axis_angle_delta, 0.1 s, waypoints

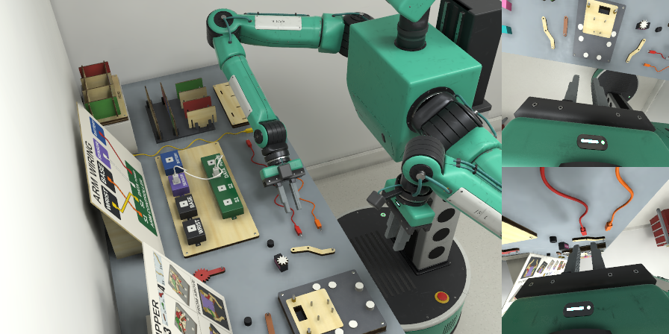R 429 124 60, -1 77 -64, -100 -1 1, 21. L 336 463 260, 14 -1 -99, -1 -100 1, 25. Base. Camera 802 1089 1143, -20 -72 -67, -95 32 -6

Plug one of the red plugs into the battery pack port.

right position: 0.1 2.6 -2.7; rotation: -0.42 -0.08 -0.90 0.2
left position: 0.0 0.1 0.0; rotation: 0.13 -0.98 -0.17 0.2
base: 0.1 0.0 0.0
